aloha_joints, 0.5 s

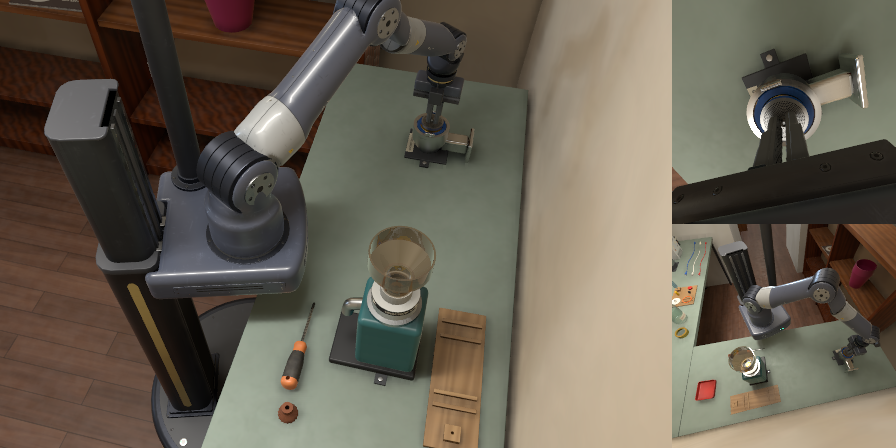R joints -42 67 54 0 59 151, 505 397 105, -1 0 -100, 94 -34 -1, 8. Torso joints 584. Base. Camera 179 -751 1164, 5 61 -79, 100 -6 1
[-0.725, 1.172, 0.942, 0.005, 1.031, 2.638, 0.07, 0.584, 0.000, 0.000, 0.000]

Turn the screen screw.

[-0.726, 1.174, 0.941, -0.001, 1.034, 2.879, 0.21, 0.584, 0.000, 0.000, 0.000]
